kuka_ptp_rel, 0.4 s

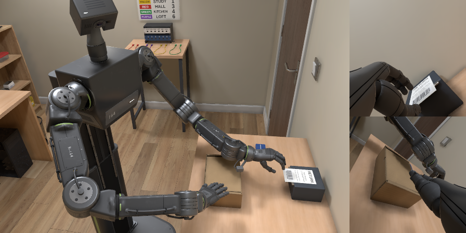R joints 54 39 -75 81 108 -45 -63, 522 -77 101, 4 22 -97, 14 96 23, 25, tips 46 87 62, 22 121 81, 4 129 85, -15 122 82, -33 103 72. L joints 31 15 -37 68 -46 -47 83, 692 213 105, 60 23 -77, -72 -27 -64, 26, tips 13 -20 104, 18 -59 106, 3 -59 105, -10 -59 102, -23 -61 92. Torso joints 860. Base. Camera 805 -687 912, -46 71 -54, 86 51 -6

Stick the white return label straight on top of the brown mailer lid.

R: GRIP(24.6)
L: PTP_REL {A1 1.72, A2 -1.32, A3 -0.24, A4 -6.13, A5 -2.90, A6 2.80, A7 3.98}
L: GRIP(20.6)
L: SET_thumb({thumb_x -0.1, thumb_y -3.7, thumb_z -0.5})
L: SET_index({index_x 0.0, index_y 3.1, index_z -0.1})
L: SET_middle({middle_x 0.0, middle_y 1.1, middle_z 0.0})
L: SET_ring({ring_x 0.0, ring_y 3.8, ring_z 0.0})
L: SET_little({little_x -0.1, little_y 2.9, little_z 0.0})
